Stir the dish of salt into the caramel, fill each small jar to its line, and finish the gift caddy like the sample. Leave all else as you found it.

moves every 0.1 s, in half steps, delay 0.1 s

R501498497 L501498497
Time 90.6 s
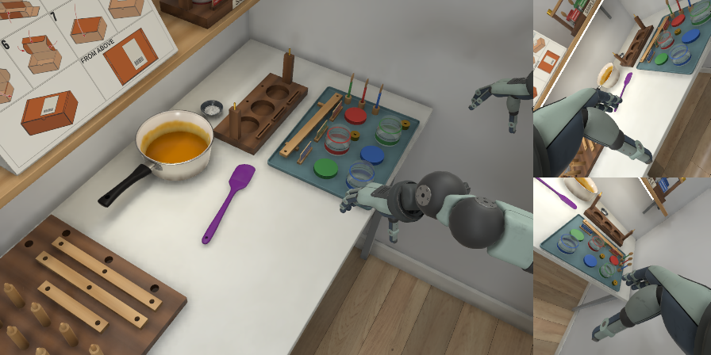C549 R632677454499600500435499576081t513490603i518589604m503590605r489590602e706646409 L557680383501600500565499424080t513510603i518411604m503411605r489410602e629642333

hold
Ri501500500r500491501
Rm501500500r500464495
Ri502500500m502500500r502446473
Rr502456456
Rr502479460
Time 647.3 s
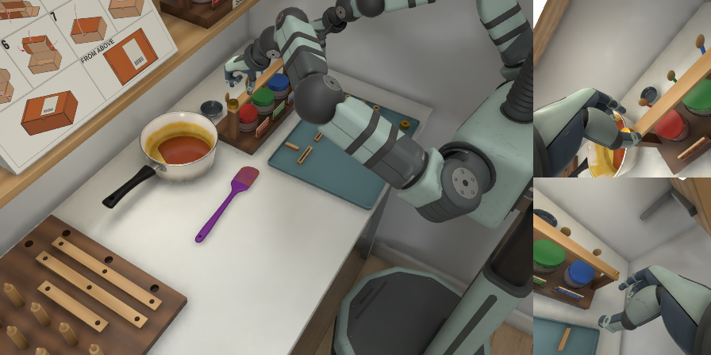C549 R540696537500600500442500582034t513505604i513566605m505537563r492534555e618622504 L493697500499600501585501447025t512486605i513434606m505463562r492466556e530642423

R572498473501538497500t500503500i500497500m500500499
R572498473501538497500t500506500i500491499m500500498r500500499
R573500475499538498500t500501500i499500500m499500500r500500501
R573506475500540500500i500501500r500500501
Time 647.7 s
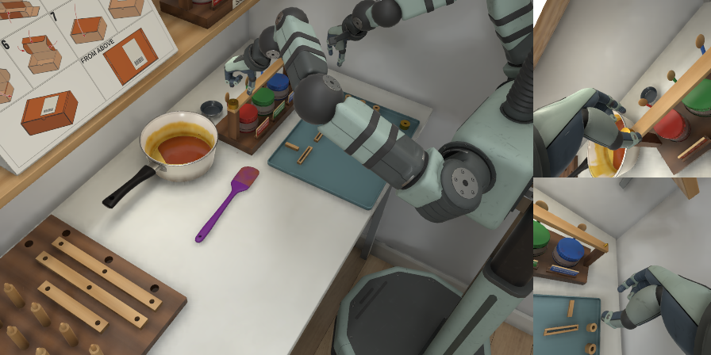C549 R554696533501600500464500593026t513511604i513562605m506537562r492534555e623616499 L493697500499600501585501447025t512486605i513434606m505463562r492466556e530642423

R573514475500540500500t500502500i500504500m500500501
R573522475499538498500i500502500
R572530473499538498500r500500499
R570538474500538500500
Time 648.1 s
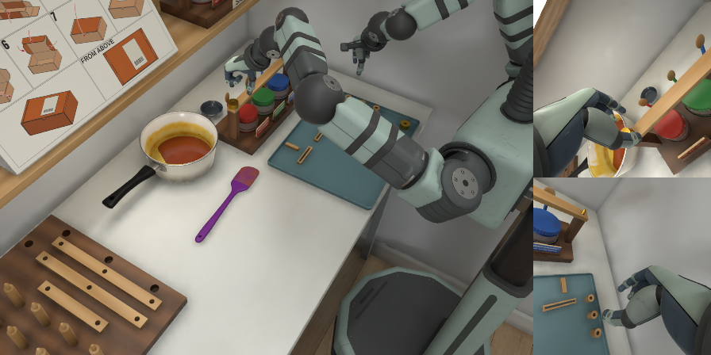C549 R571700527501600500495500600024t513514604i513564605m505537562r492534556e626613497 L493697500499600501585501447025t512486605i513434606m505463562r492466556e530642423

R572542473502538499500
R573542475499540498500
R573542475499540498500
R573544475500538500500
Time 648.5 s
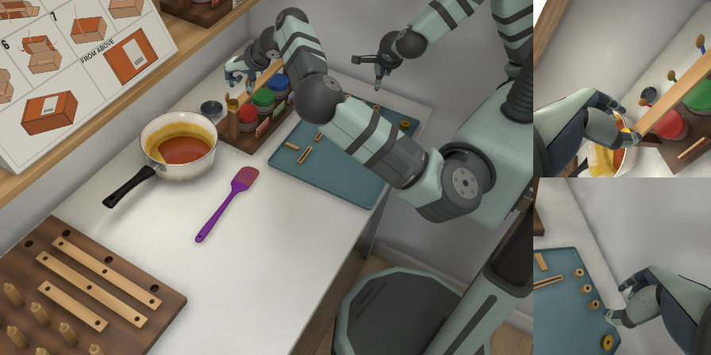C549 R586709522501600499524500597023t513514604i513564605m505537562r492534555e626614497 L493697500499600501585501447025t512486605i513434606m505463562r492466556e531642423

R572544473500538500500e487512509
R572542473500538500500e486514512
R572542473500538500500e486520521
R567540476500536500500
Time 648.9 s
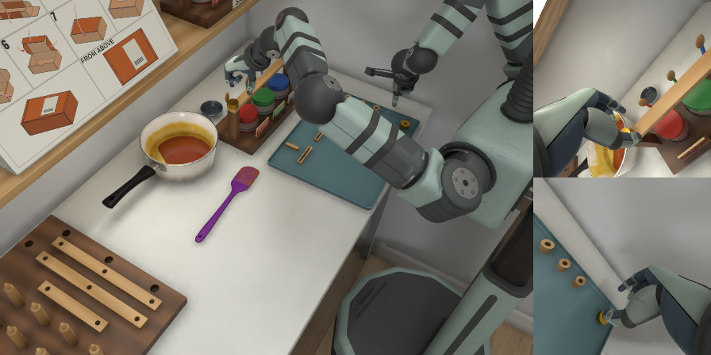C549 R601718516501600500550500587023t513514604i513564605m505537562r492534555e623616500 L493697500499600501585501447025t512486605i513434606m505463562r492466556e531642423

R556534482499530498500
R538522487499520498500
R519510492500510500500
R507502496
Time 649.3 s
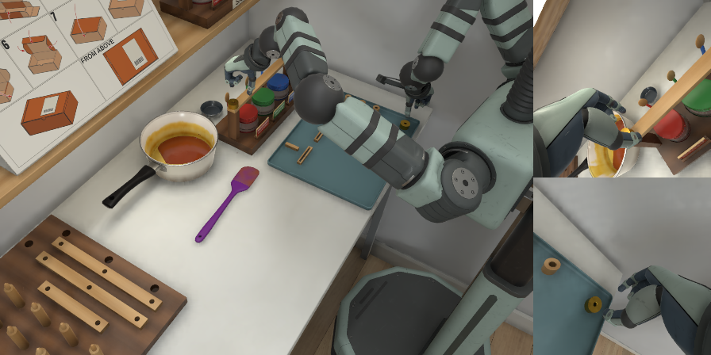C549 R611725513501600499566500575023t513514604i513564605m505537562r492534555e621620504 L493697500499600501585501447025t512486605i513434606m505463562r492466556e531642423

hold
hold
hold
hold
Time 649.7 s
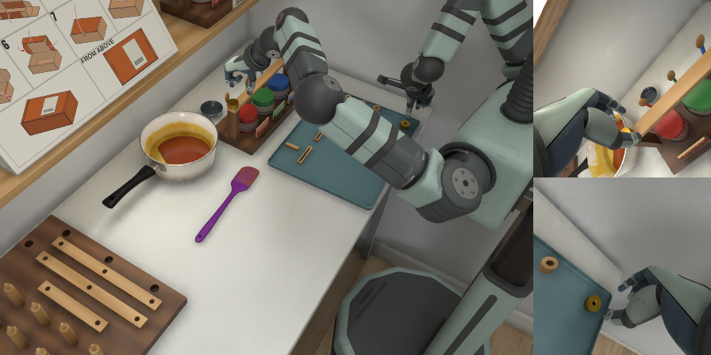C549 R611725513501600499566500575023t513514604i513564605m505537562r492534555e621620505 L493697500499600501585501447025t512486605i513434606m505463562r492466556e531642423

R500498500
hold
R500500500
hold
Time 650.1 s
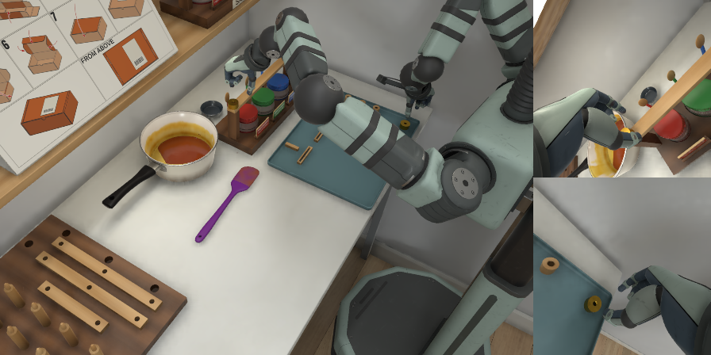C549 R611725513501600499566500575023t513514604i513564605m505537562r492534555e621620505 L493697500499600501585501447025t512486605i513434606m505463562r492466556e531642423

hold
R495532498
R487560498503500501500
R490562498
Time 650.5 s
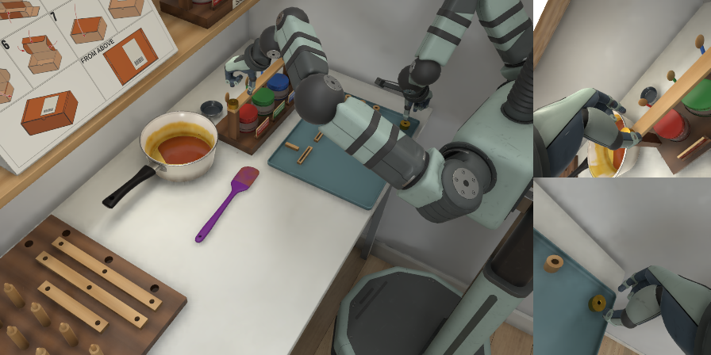C549 R610729513501600499566500575023t513514604i513564605m505537562r492534555e619622505 L493697500499600501585501447025t512486605i513434606m505463562r492466556e531642423

R496546497501500502500
R502524499
L505496497500500500500
hold
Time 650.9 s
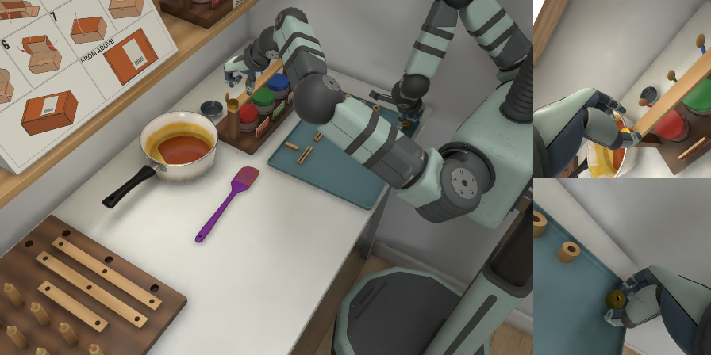C549 R608737513500600500566500575023t513514604i513564605m505537562r492534555e611630505 L492698500499600500585501447025t512486605i513434606m505463562r492466556e531642423

hold
Rt500501500i500499500 Lt501496500i500502500
Rt500505500i500496500 L503500501t501492500i500506500
Lt500489500i500509500
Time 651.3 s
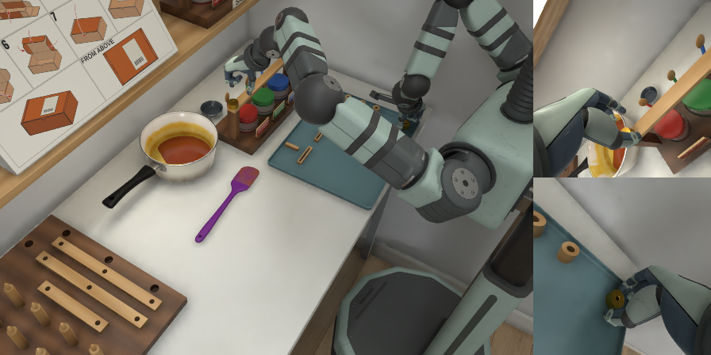C549 R608737513500600500566500575023t513515604i513564605m505537562r492534555e611630505 L493697500500600500585501447023t512485605i513435606m505463562r492466556e531642423

Ri500496500 Lt500494500i500511500
Rt500504500i500496500 Lt500494500i500506500
Ri500496500 Lt500496500i500506500
Rt500504500i500496500 Lt500494499i500505499r500500499
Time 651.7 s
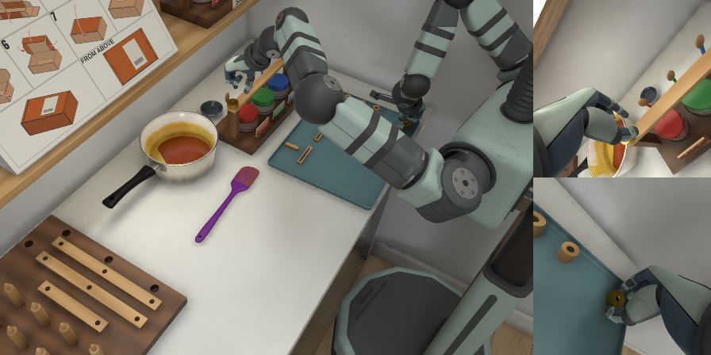C549 R609737513500600500566500575015t513520604i513559605m505537562r492534555e611630505 L493697500500600500585501447009t513476605i513445606m505463562r492466556e531642423

Rt500504500i500496500 Lt500498500i500503500r500499500
Rt500502500i500498500 Lr500499500
Rt500506498i501494498m500500498r500500499 Lt500501500r500500501
Rt500510497i501490497m500500497r500500497
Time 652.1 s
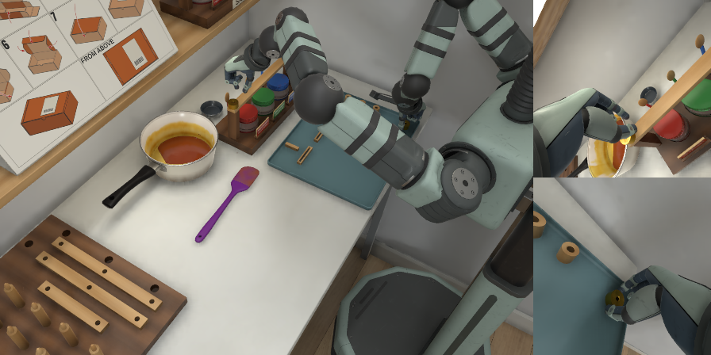C549 R608737513500600500566500575013t513521605i513558605m505537562r492534555e611630505 L493697500500600500585501447004t513473605i513448606m505463562r492466555e531642423

hold
Rt501511498i501490498m500500497
Rm500500497r500500498
R504496498r500500498 L502500499
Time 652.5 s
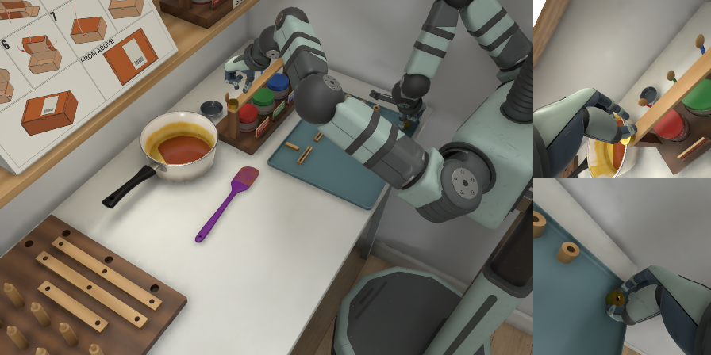C549 R608737513500600500566500575012t513522604i513556605m505537559r492534552e611630505 L493697500500600500585501447005t513473605i513448606m505463562r492466556e531642423

R502482499m500500497r500500498 L499502498
R498466501500498500500 L498504496
R488454507500490500500t501510497m500500498r500500498 L499502498
R475448513500480500500m500500498
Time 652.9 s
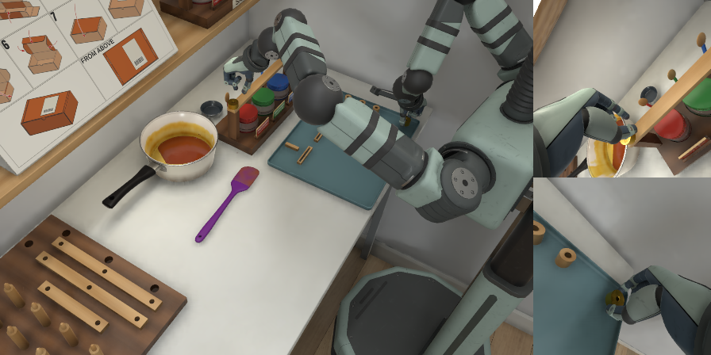C549 R608733513500600500565500576012t513522604i513557605m506537556r492534550e613627505 L492698500500600500585501447005t513473605i513448606m505463562r492466556e530643423

R461456521500472500500
R451470523500466500500m500501498r500501498
R448478525500464500500e504494495
R446478526498462501500
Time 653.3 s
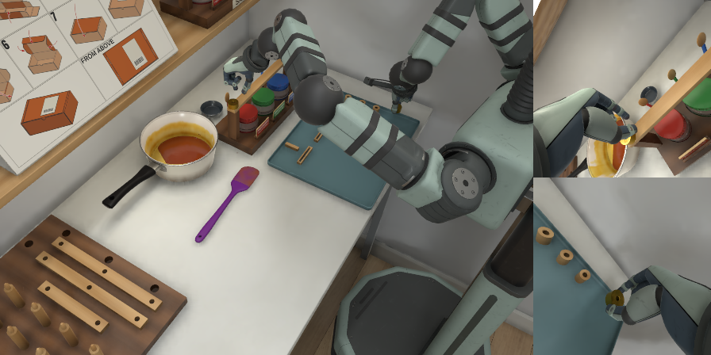C549 R599725517501600500547500588012t513523604i513557605m506537553r492534548e618621501 L492698500500600501585501447005t513473605i513448606m505463562r492466556e530643423

R449476527498462501500
R451476526501462502500r500501500
R451476523501464502500
R450476524500464500500
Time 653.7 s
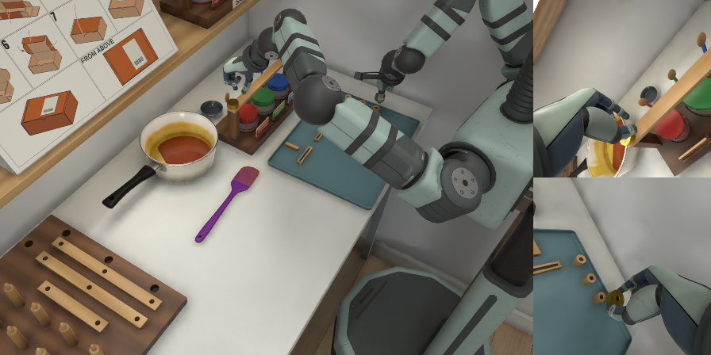C549 R588720522500600500524500597012t513523604i513557605m506538553r492535547e620619500 L492698500500600500585501447005t513473605i513448606m505463562r492466556e530643423

R448476525500462500500
R449478527498462501500
R449478527499462503500
R451478526501464502500 L504498498
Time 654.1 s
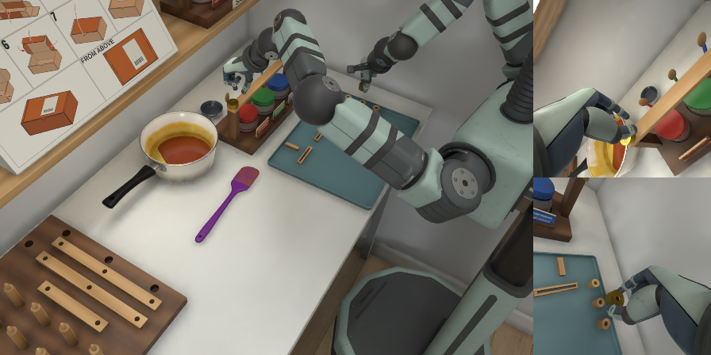C549 R577716528501600499496501600012t513523604i513557605m506538553r492536547e622618501 L492698500500600501585501447005t513473605i513448606m505463562r492466556e530643423

R450476524500464500500
R450476524500462500500
R450476524498462501500
R450478524498462501500
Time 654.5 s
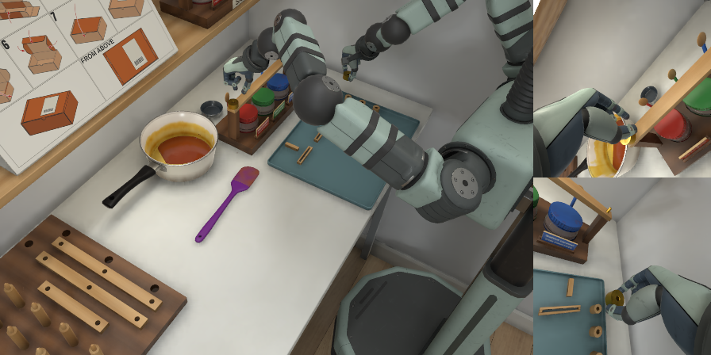C549 R564710534501600500466501594012t513523604i513557605m506538553r492536547e624618504 L492698500500600500585501447005t513473605i513448606m505463562r492466556e530643423

R448478525501462502500
R451478526501464502500
R450476524500462500500
R450476524498462501500
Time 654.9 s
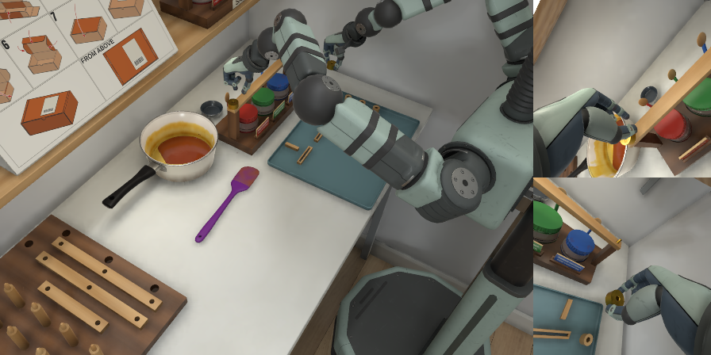C549 R552706540501600499442501581012t513523604i513557605m506538553r492536547e625619508 L492698500500600500585501447005t513473605i513448606m505463562r492466556e530643423

R451476526498464501500
R449476527501464502500
R450478524501462502500
R450476524500462500500
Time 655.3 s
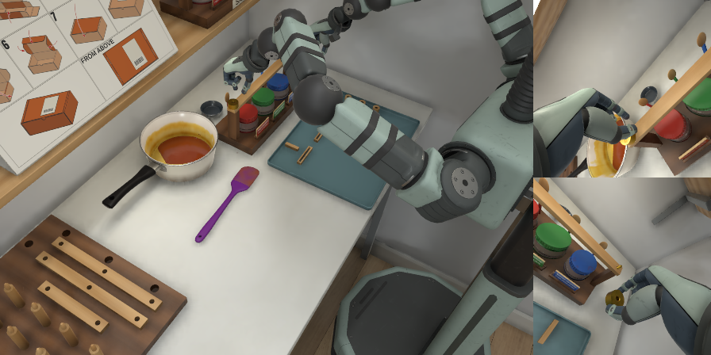C549 R541701545501600499422501562012t513523604i513557605m506538553r492536547e624623513 L492698500500600500585501447005t513473605i513448606m505463562r492466556e530643423

R450476524500462500500
R450478524498462501500
R453490523498466501500
R460502519501472502500
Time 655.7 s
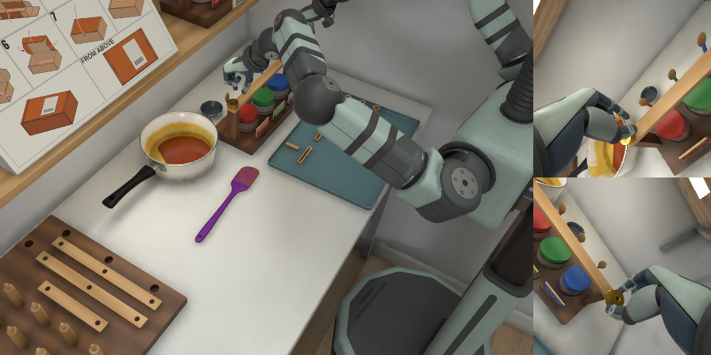C549 R529696551501600499407502538012t513523604i513557605m506538553r492536547e619630516 L492698500500600500585501447005t513473605i513448606m505463562r492466556e530643423

R478516509501484502500
R494524501
R504516498
hold
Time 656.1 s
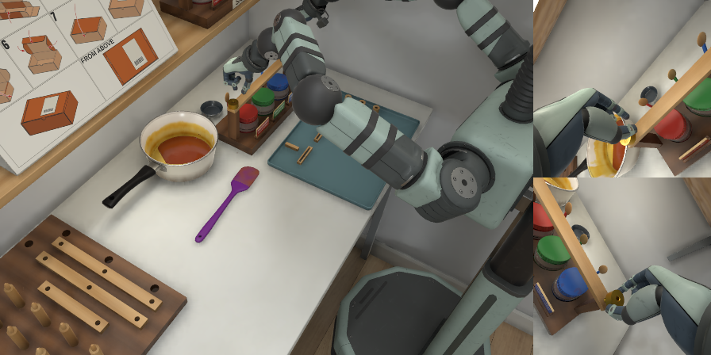C549 R524700553501600499404501528012t513523604i513557605m506538553r492536547e614638518 L492698500500600500585501447005t513473605i513448606m505463562r492466556e530643422

hold
hold
hold
hold
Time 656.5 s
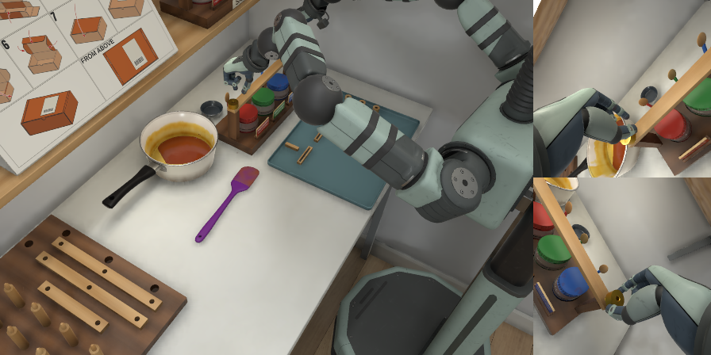C549 R525700553501600499404501529012t513523604i513557605m506538553r492536547e614638518 L492698500500600500585501447005t513473605i513448606m505463562r492466556e530643422

hold
R505498497
L503498496
hold
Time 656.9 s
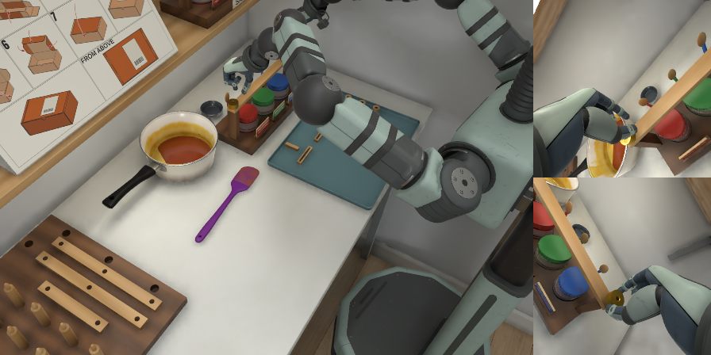C549 R525701553501600499404501529012t513523604i513557605m506538553r492536547e614638518 L492698500500600500585501447005t513473605i513448606m505463562r492466556e530643423

hold
hold
R500498496499498503500
R496498493
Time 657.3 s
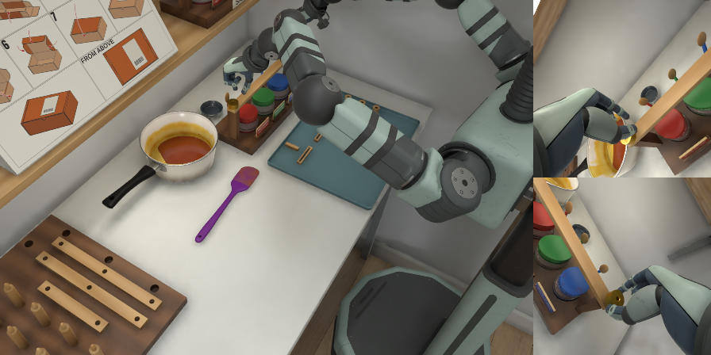C549 R525700553501600499404501529012t513523604i513557605m506538553r492536547e614637519 L492698500500600500585501447005t513473605i513448606m505463562r492466556e530643422

R497500495
hold
hold
hold
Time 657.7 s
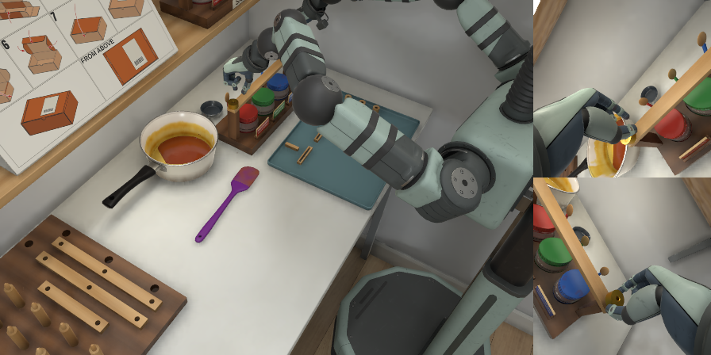C549 R524701552500600499404500528012t513523604i513557605m506538553r492536547e614638519 L492698500500600500585501447005t513473605i513448606m505463562r492466556e530643422

hold
R505500497
R506502499t502510498
hold
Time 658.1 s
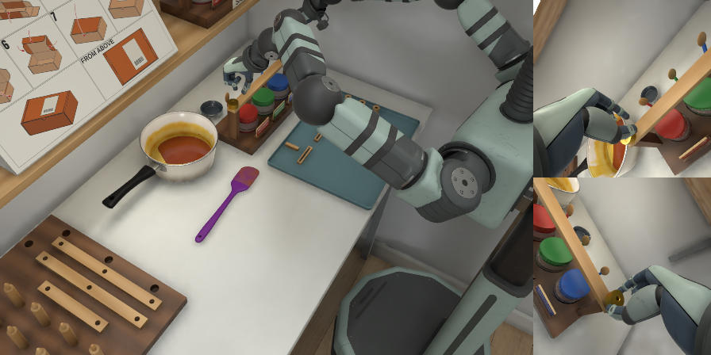C549 R524701552500600499404500528012t513523604i513557605m506538553r492536547e614638519 L492698500500600500585501447005t513473605i513448606m505463562r492466556e530643422

R503500501
R500502500
R500502500
R502502499
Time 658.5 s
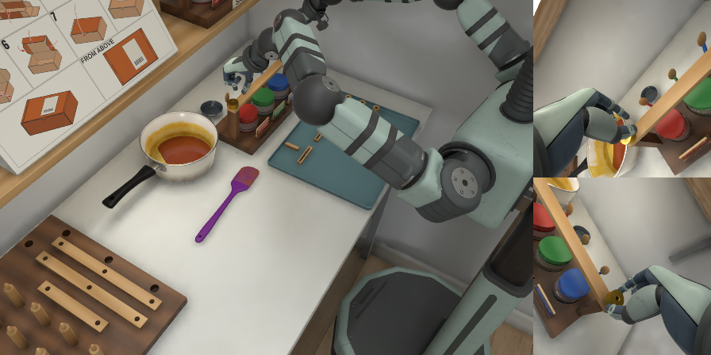C549 R524702552500600499404500528012t513522604i513557605m506538553r492536547e614638519 L492698500500600500585501447005t513473605i513448606m505463562r492466556e530643422

R502502499
R502504499
R502502499 L502500499
R504502498
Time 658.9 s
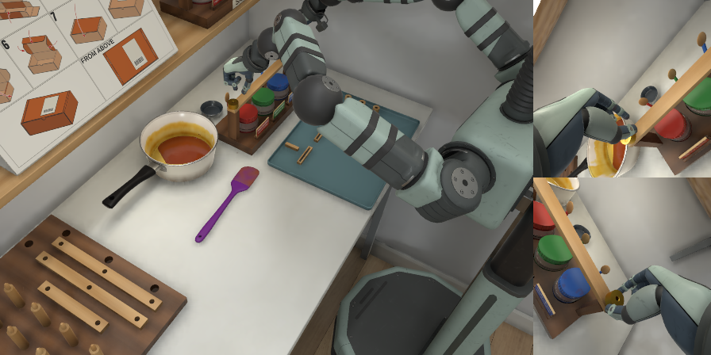C549 R524702552500600499404500528012t513522604i513556605m506538553r492536547e613639519 L492698500500600500585501447005t513473605i513448606m505463562r492466556e530643422

R504504498
R504504498
R504504498
R503506496
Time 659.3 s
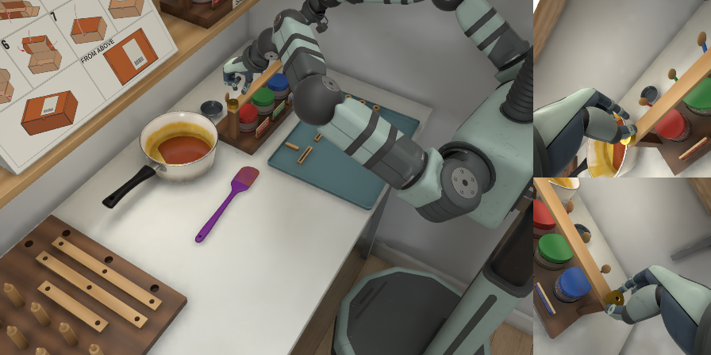C549 R524703552500600499404500528012t513522605i513556605m506538553r492536547e614639519 L492698500500600500585501447005t513473605i513448606m505463562r492466556e530643422

hold
R504498498
hold
hold
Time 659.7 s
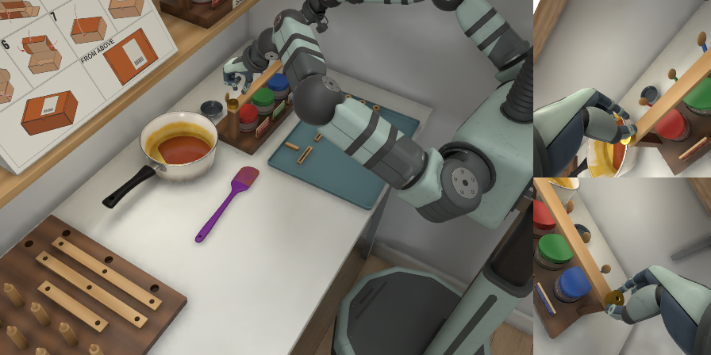C549 R524703552500600499404500528012t513522605i513556605m506538553r492536547e614639519 L492698500500600500585501447005t513473605i513448606m505463562r492466556e530643422

hold
hold
hold
hold
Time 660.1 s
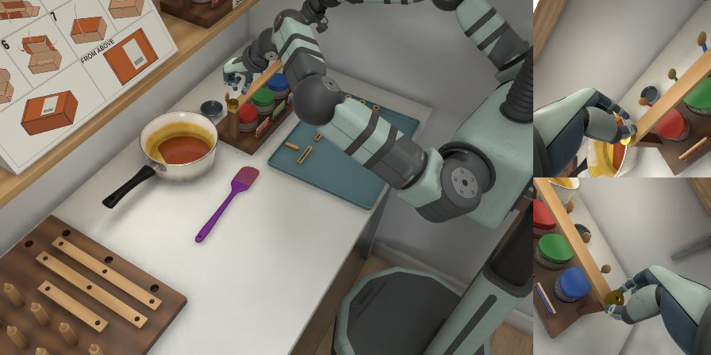C549 R524703552500600499404500528012t513522605i513556605m506538553r492536547e614639519 L492698500500600500585501447005t513473605i513448606m505463562r492466556e530643422

hold
R503500496
R503502496
hold
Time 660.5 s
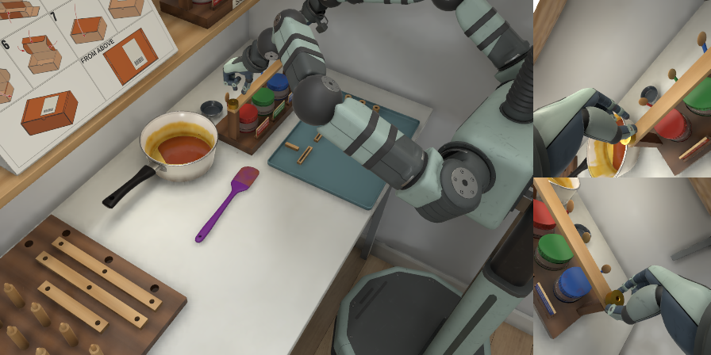C549 R524703552500600499404500528012t513522605i513556605m506538553r492536547e614639519 L492698500500600500585501447005t513473605i513448606m505463562r492466556e530643422

hold
hold
R502498499
R504498498
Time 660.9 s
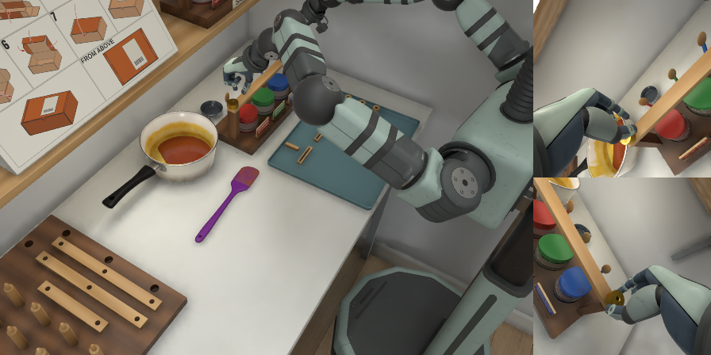C549 R524703552500600499404500528012t513522605i512556605m506538553r492536547e614639519 L492698500500600500585501447005t513473605i513448606m505463562r492466556e530643422

R503500496t500510497i502490497
hold
R504502498
R504502498
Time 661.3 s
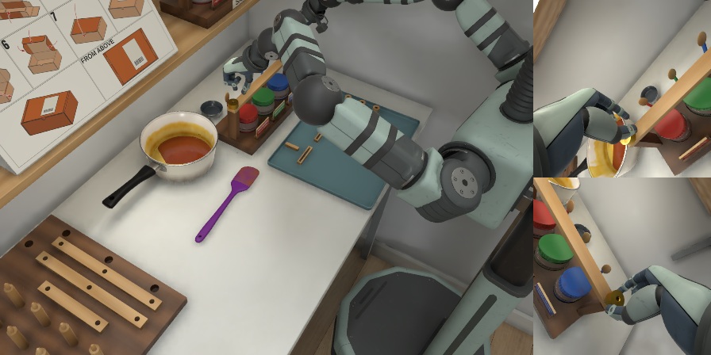C549 R524703552500600499404500528012t513522604i513556605m506538553r492536547e614639519 L492698500500600500585501447005t513473605i513448606m505463562r492466556e530643422

hold
hold
R504500498
R504498498
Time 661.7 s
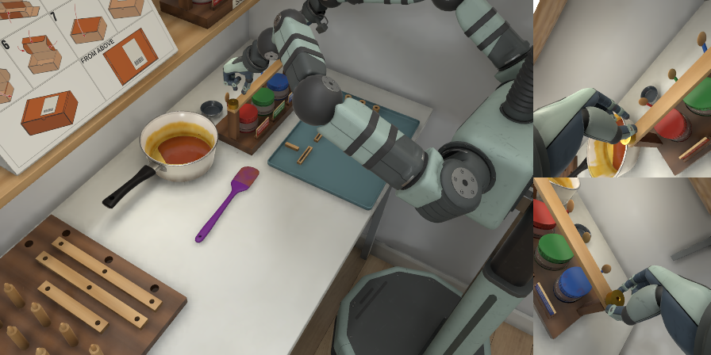C549 R524703552500600499404500528012t513522604i513556605m506538553r492536547e614639519 L492698500500600500585501447005t513473605i513448606m505463562r492466556e530643422

R504500498
hold
R504502498
hold
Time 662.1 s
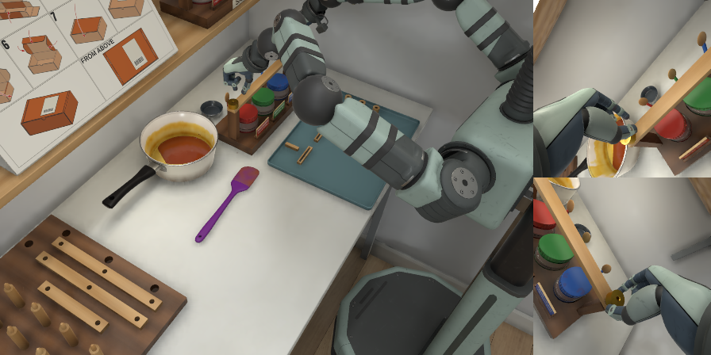C549 R524703552500600499404500528012t513522604i513556605m506538553r492536547e614639519 L492698500500600500585501447005t513473605i513448606m505463562r492466556e530643422

hold
R503500496
hold
hold
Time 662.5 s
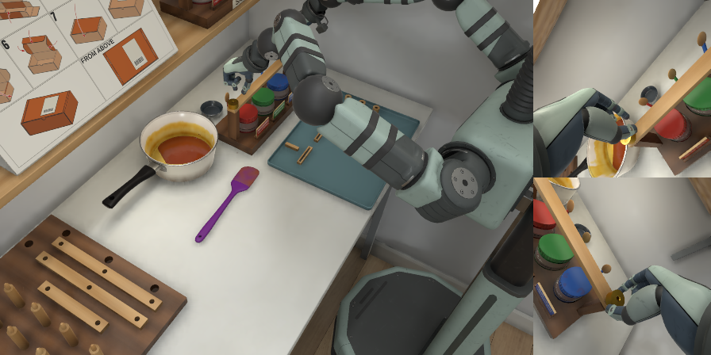C549 R524703552500600499404500528012t513522604i513556605m506538553r492536547e614639519 L492698500500600500585501447005t513473605i513448606m505463562r492466556e530643422

R502500499
R502502499
hold
R501500497
